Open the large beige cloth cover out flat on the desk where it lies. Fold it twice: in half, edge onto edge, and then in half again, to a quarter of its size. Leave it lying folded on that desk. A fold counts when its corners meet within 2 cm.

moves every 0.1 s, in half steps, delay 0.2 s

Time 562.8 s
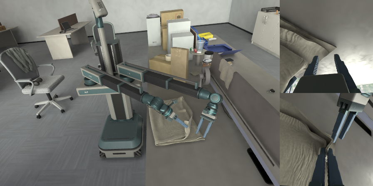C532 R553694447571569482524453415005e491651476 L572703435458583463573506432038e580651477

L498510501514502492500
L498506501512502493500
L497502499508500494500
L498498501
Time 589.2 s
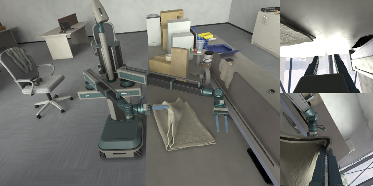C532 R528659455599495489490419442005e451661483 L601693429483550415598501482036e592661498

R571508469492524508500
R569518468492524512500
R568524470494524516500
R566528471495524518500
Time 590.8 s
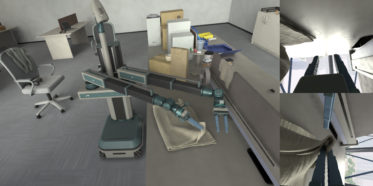C532 R573689433571544445512416447005e510661483 L601693429483550415598501482036e591661498

hold
hold
hold
hold
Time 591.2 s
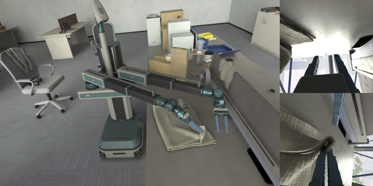C532 R573694432567552448517420442005e512661481 L601693429483550415598501482036e591661498

R499496503498500501511
hold
R499496503500500500500
hold
R498494501
hold
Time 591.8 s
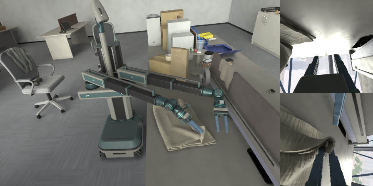C532 R573694432567552447518420443016e512661482 L601693429483550415598501482036e591661498

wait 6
R497490493499500498500
R495486483498502496500
R490482476496504495500
R486480473495504493500
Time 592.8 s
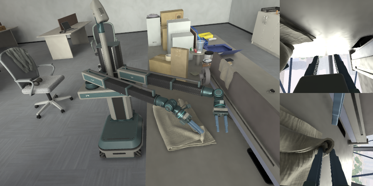C532 R573694431567552447517420443016e512661481 L601693429483550415598501482036e591661498

R481482471498506495500
R477484473498506495500
R477486477499506494500
R478488479500506496500
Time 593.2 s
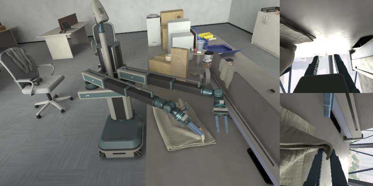C532 R570691424567547443511418444016e509661477 L601693429483550415598501482036e591661498

R481490482499506498500
R482490488499504498500
R469486498501502493500
R450482505503500488500
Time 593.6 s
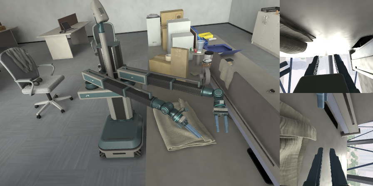C532 R566690420566545440507417444016e506661475 L601693429483550415598501482036e591661498

R430478509506500484500
R416474508506500480500 L499492503500500500500
R417474510506500480500
R423474508505500482500
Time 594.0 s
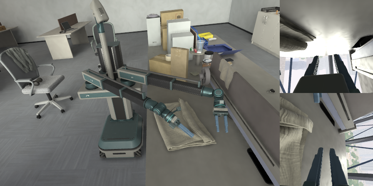C532 R554687420570541441498419441016e495661475 L601693429483550415598501482036e591661498

R440478507504500485500 L498494501
R454484505504500489500
R476490504
hold
